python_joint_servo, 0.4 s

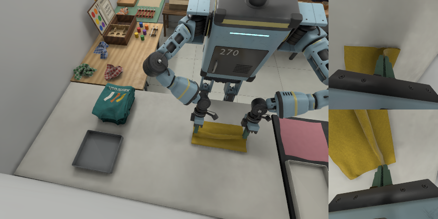R joints 96 31 -127 112 -138 60 14, 429 -156 855, 42 -1 -91, 91 0 42, 3. L joints 89 30 -118 113 42 -66 12, 413 124 852, 40 -1 -92, 92 2 40, 3. Torso joints 512. Base. Camera 837 -239 1741, -50 -13 -86, -19 98 -3
right.servo_j([1.677, 0.542, -2.211, 1.962, -2.409, 1.039, 0.242])
right.gripper.move(0.003)
left.servo_j([1.552, 0.527, -2.059, 1.968, 0.729, -1.149, 0.208])
left.gripper.move(0.003)
torso.move(0.512)
base.move(0.000, 0.000, 0.000)

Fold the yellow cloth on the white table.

right.servo_j([1.666, 0.551, -2.213, 1.987, -2.457, 1.058, 0.275])
right.gripper.move(0.006)
left.servo_j([1.543, 0.528, -2.064, 1.992, 0.687, -1.172, 0.239])
left.gripper.move(0.006)
